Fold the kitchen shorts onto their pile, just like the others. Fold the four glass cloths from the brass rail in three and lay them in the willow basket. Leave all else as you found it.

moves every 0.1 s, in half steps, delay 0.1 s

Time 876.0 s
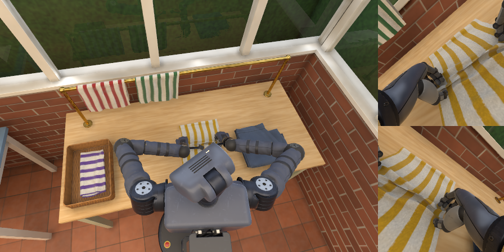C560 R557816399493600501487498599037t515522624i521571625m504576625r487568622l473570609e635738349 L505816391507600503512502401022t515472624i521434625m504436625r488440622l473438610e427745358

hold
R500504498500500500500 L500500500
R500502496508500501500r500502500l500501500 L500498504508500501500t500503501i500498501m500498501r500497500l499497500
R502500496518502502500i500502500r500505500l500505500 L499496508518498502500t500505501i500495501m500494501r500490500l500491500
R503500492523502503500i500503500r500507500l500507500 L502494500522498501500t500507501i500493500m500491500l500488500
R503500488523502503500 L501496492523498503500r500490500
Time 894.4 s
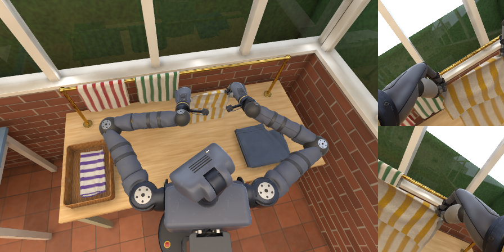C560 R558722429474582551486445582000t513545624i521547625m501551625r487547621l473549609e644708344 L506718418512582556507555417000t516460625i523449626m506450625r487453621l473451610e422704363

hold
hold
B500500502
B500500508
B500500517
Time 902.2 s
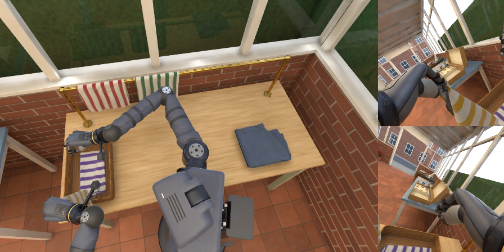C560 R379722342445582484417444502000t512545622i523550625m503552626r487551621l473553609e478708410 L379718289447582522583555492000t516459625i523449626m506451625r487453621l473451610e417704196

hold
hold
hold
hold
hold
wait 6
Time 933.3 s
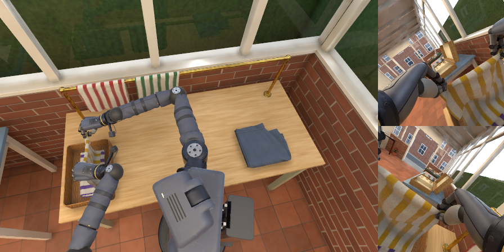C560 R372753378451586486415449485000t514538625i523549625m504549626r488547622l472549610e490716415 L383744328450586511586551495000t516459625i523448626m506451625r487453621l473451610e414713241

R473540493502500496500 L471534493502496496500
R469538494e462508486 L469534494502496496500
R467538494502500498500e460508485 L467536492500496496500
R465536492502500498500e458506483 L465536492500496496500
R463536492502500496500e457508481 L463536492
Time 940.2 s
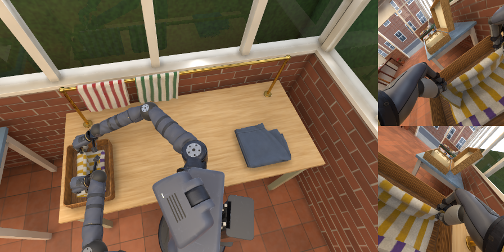C560 R355796374481598493404480481000t514538625i523549625m504549626r488547622l472549610e459723397 L368790324480598505597520511000t516458625i523448626m506450625r487453621l473451610e419737246

R519532504499500494500 L525538505502496496500
R519528504499500494500 L525536505499496494500e515532508
R519528504499500494500 L525538505499498494500
R516526502500500496500 L523538505502498496500
R516526502500500496500 L523536503502496496500
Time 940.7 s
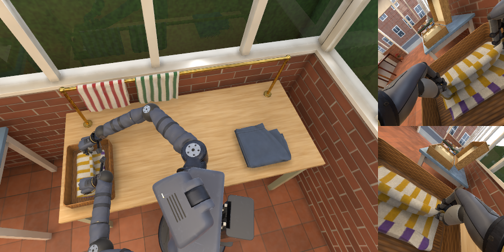C560 R360805375486599492403485481000t514538625i523549625m504549626r488547622l472549610e461727398 L376802326484599505598515513000t516458625i523448626m506450625r487453621l473451610e422744248

R514524502500500496500 L521534504
R512518503e500500500 L519530504500498498500
R508512503500500498500 L514522502500498498500
R506508501 L508514501500498498500
L504508500
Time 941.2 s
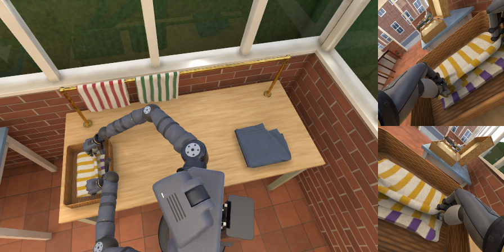C560 R363809376489599492403487481000t514538625i523549625m504549626r488547622l472549610e461728398 L380809327487599505598512516000t516458625i523448626m506450625r487453621l473451610e425748250

hold
R500500500
hold
hold
L500500500
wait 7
R504498500 L504500500
R506498501502500498500 L508500501
R510498503 L512498501
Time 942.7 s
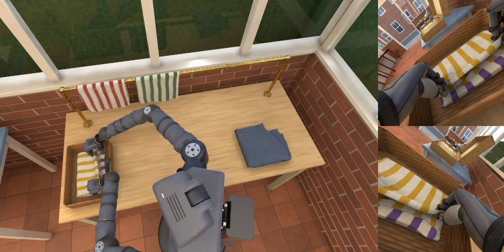C560 R364809376489599492403488481000t514538625i523549625m504549626r488547622l472549610e462727398 L381809327487599505598512516000t517458625i523448626m506450625r487453621l473451610e425748250

R514496502 L514496502500500498500
R519496504 L519496504
R519494504 L521496506
R516494502500500498500 L521494504500500498500
R514494502 L516494502
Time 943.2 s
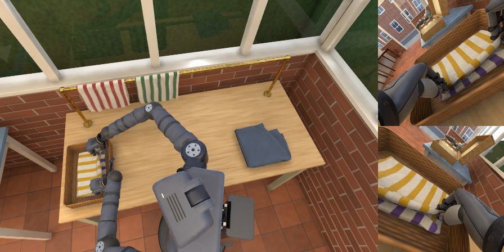C560 R368808377490599493403489481000t514538625i523549625m504549626r488547622l472549610e464725401 L386808328488599505598511516000t516458625i523448626m506450625r487453621l473451610e426749250

R510496501 L512496503
R508498501 L508498501
L504500502
hold
hold
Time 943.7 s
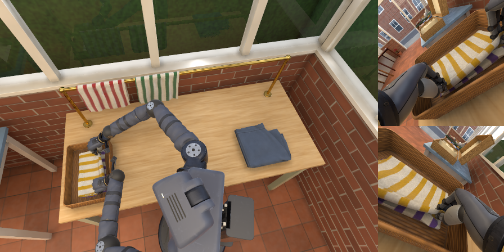C560 R370808377490599493402489481000t514538625i523549625m504549626r488547622l472549610e466724402 L388808329489599505598511516000t517458625i523448626m506450625r487453621l473451610e426749250

hold
hold
R504500500t502518494i497491497m500495497r499502500l500501500 L502500500t503469484i496521490m499507496r500498500l499499500
R508500501t501507497i498502500m500505499r499511501l499507500 Lt501485493i498507497m499499499r500492501l500496500
R510500503t501493499i499513500m500515499r500515500l499518501 L504502500t499504499i499495499m499490500r500491500l498487500
R510498501t501488499i499519501m500514500r500515500l500519500 Lt499511500i499490500m500488501r500488500l499486500
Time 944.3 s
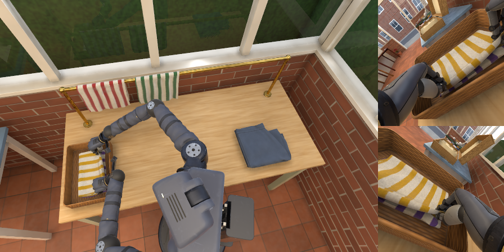C560 R371808377490599493402489481000t514538624i522552626m504554625r487556622l471556610e467724403 L388808329489599505598511516000t516458624i522446626m504447625r487447622l472446610e426749250

R510498501t501485500i499518498m500513499r501509499l501513499 L504502502t499513501i499486500m500488501r500492499l500489500
R510498503t500492500i499510499m500508500r500508500l501506499 L504500502502500500500i499492500m500494501r500493500
R512498503i500502499r500505500 L504498502t500503500i500499499m500498500
R512496503m500502500l501501500 L506496501t500501500
R512494501 L506492501m500501500
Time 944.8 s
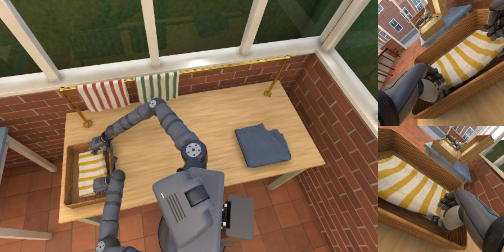C560 R374807378490599493402489481028t515525624i521568625m504568625r487568622l472570609e469722404 L389808329489599506598510516017t515469624i521437625m504436626r487437621l472435610e426750250

R512492501 L504490500
R510490503 L502486498
R510486501 L500482498e492486499
R508480501 L498476500
R506476501 L498474500
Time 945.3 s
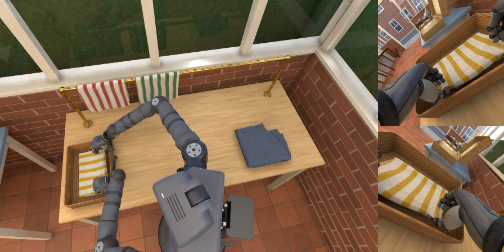C560 R377804379490599493402489481028t515525624i521568625m504568625r487568622l473570609e472720406 L389803329489599506598510516017t515470624i521437625m504437626r487437621l472435610e425747250

R502474500 L498476498
R500476498 L498476498
R498470498e504482503 L498470498
R494462499e504478503 L496464498
R490456499498500500500e500484502 L490458497500504502500
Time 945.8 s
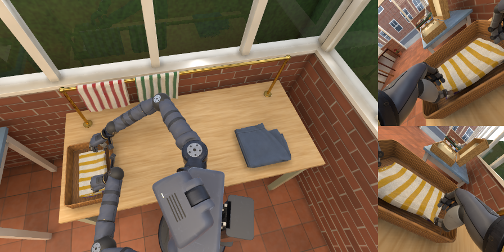C560 R376795378490599493402489481028t515525624i521568625m504568625r487568622l473570609e473716408 L388795329488599506598511516017t515470624i521437625m504437626r487437621l472435610e423744249

R486456498496500500500e498486500 L485456496500508502500
R479454496496500500500 L475456493502510502500
R471456495496500502500 L469458490502510504500
R467464496496500502500 L464466486502510504500
R468470498496500502500 L464472488502508502500
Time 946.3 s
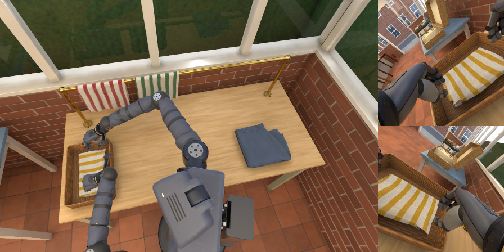C560 R370785378489599489403487481028t515525624i521568625m504568625r487568622l473570609e472714407 L382785327486599508599513508017t515470624i521437625m504437626r487437621l472435610e419738244

R473478497496500500500 L471482489502506502500
R482486498496500500500 L477488493502504502500
R492494499
L498496498
L500498500
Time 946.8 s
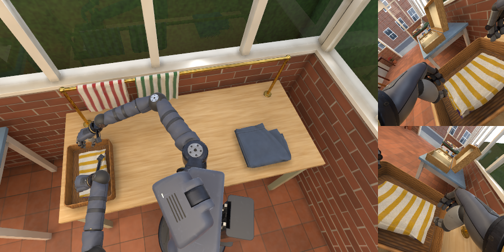C560 R366781377489598487403486481028t515525624i521568625m504568625r487568622l473570609e469714405 L377782325486599510599514505017t515470624i521437625m504437626r487437621l472435610e418737241

hold
Rt500495500i500505500m500505500r500506500l500505500 L500500500500502502500t500504500i500496500m500496500r500495500l500495500
R503494496498502504500t500489500i500511500m500511500r500511500l500510500 L501494494502504504500t500512500i500488500m500487500r500487500l501489500e494494487
R509488489497504506500r500511500l500510500 L502488486505506505500t500515500i500484500m500486500r500487500l500487500e492494471
R516478482493508509500l500507500 L503478475507508509500t500512500m500488500r500488500l500488499e491494457
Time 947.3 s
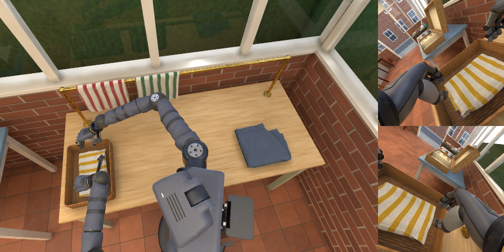C560 R367780376485598485403483484047t515516624i521578625m504578625r487579622l473580609e471714406 L377780324483598513599517502042t515482625i521424625m504425626r487425622l472424610e417736238

R519470476492510513500 L504472469510512513500
R524466469488512518500 L506466463512516517500
R526464465486512518500 L505464459512518519500
R526468463484512518500 L505468459514518518500
R524476463484514518500 L503474461514518518500
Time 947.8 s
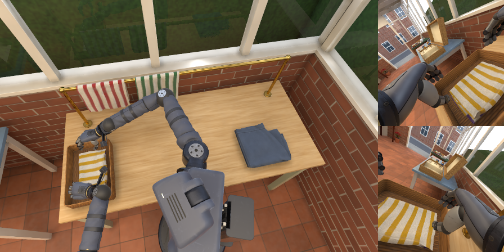C560 R373771367468592477406467498050t515514624i521579625m504579625r487580622l473582609e480713411 L378771314471592527594533490050t515485625i521421625m504421626r487420621l472418609e416735219

R518484466484516518500 L501486462516514514500e509500426
R512492466482516514500 L499494462517510510500
R508498467479514509500 L499498462521504504500
R508502467475514507500 L499502462524496495500
R508502467474514505500 L498502464525494491500
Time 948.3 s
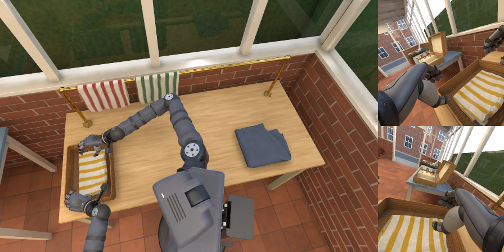C560 R375769357455582466411459518050t515514624i521579625m504579625r487580622l473582609e486726412 L377769305468584545592538493050t515485625i521421625m504421626r487420621l472418609e420738202

R508504469474516503500 L496502464525494493500
R508502467472516503500 L496502464525494493500
R508504467472514505500e503534492 L496504464525494491500
R508502467474514505500 L496502464525494493500
R508502467474514505500 L496504464523494493500e525510459
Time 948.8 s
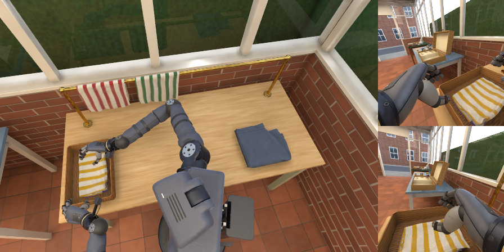C560 R377769349447572455416462538050t515514624i521579625m504579625r487580622l473582609e487735410 L376770297471575560594533506050t515485625i521421625m504421626r487420621l472418609e427743189

R508504467474514503500 L494504464523494493500e525508461
R506506469474516503500 L494504466525494491500
R506506469474516503500 L494504466525494493500
R508506467474514505500 L492506467525494493500
R506506469474514505500 L492506467525494493500
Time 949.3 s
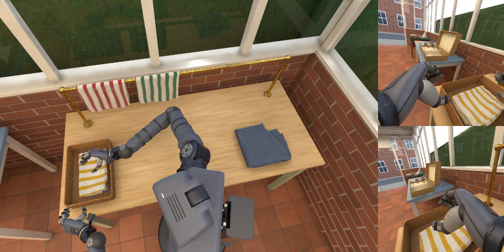C560 R379770339437556446424471559050t515514624i521579625m504579625r487580622l473582609e487747405 L374770287472560575596522518050t515485625i521421625m504421626r487420621l472418609e434747179

R506508469474514503500 L492508467525494493500
R504508469474516503500 L492508467523494493500
R504508467472516505500 L490508469523494491500
R504508467474514505500e496544466 L490508469525494491500e526512481
R504510469474514505500e496540466 L490510469525492493500e528514483
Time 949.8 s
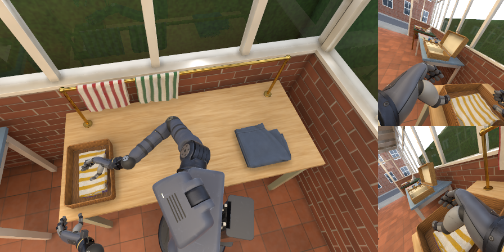C560 R379772331428540444434485574050t515514624i521579625m504579625r487580622l473582609e486760397 L372772279471544585596509527050t515485625i521421625m504421626r487420621l472418609e443750173

R502510469474514503500 L490512471525492493500
R502512469474516503500 L488512471525494493500
R502512469474516505500 L488512471525494493500
R502514469474514505500e509554444 L489514473523494493500e538538499
R501512474476512503500e515554440 L489514477521494493500e539544507
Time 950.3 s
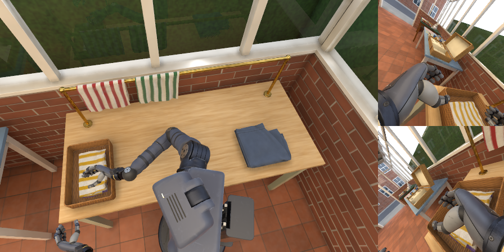C560 R380774323419524447445502584050t515514624i521579625m504579625r487580622l473582609e487772385 L369775272468526591594496534050t515485625i521421625m504421626r487420621l472418609e451757171

R499512478480512502500e519552439 L489512479519494494500e535542510
R500508484484510502500e516540448 L492508485516496496500e527532511
R499506488490506501500e514528462 L495506491510498497500e519522508
R499504494494504501500 L498504496
hold
